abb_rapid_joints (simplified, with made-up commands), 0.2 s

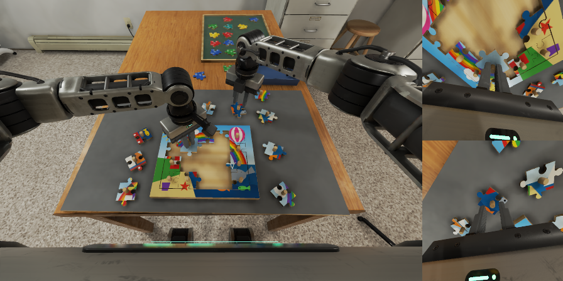R joints 74 10 -88 44 -101 79 -113, 577 -109 58, 0 0 -100, -53 -85 0, 26. L joints 69 28 -89 103 70 -85 -65, 390 68 71, -1 0 -100, -62 78 0, 10. Torso joints 375. Base. Head 0 57. Camera 110 0 514, 54 0 -84, 0 -100 0
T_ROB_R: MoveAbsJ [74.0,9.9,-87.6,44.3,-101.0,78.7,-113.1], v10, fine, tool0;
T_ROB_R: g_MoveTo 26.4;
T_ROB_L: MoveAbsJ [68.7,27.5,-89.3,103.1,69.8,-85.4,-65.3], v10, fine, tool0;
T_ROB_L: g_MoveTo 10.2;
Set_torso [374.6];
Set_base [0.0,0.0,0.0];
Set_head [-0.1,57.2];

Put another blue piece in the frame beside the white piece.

T_ROB_R: MoveAbsJ [74.0,9.9,-87.6,44.4,-101.0,78.7,-113.0], v10, fine, tool0;
T_ROB_L: MoveAbsJ [68.7,27.3,-89.4,103.0,69.7,-85.5,-65.1], v10, fine, tool0;
T_ROB_L: g_MoveTo 0.4;
Set_base [-0.1,0.0,0.0];
